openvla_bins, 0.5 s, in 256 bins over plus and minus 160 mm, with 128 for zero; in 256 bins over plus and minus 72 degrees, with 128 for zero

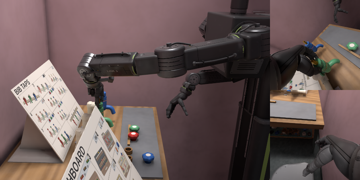R 216 128 1453, 6 97 -23, -89 16 43, 81, tips 13 -10 103, 18 89 104, 3 90 105, -11 90 102, -24 88 86. L -146 53 1133, -4 95 31, -7 31 -95, 23, tips 13 -21 104, 21 -57 106, 5 -56 106, -9 -36 47, -18 -35 43. Camera 570, 3 -94 -33

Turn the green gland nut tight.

128 128 128 128 128 128 255 128 128 128 128 128 128 128 128 128 128 128 128 128 128 128 127 128 128 128 107 121 83 128 143 132 129 118 130 128 117 132 128 128 128 128 128 128
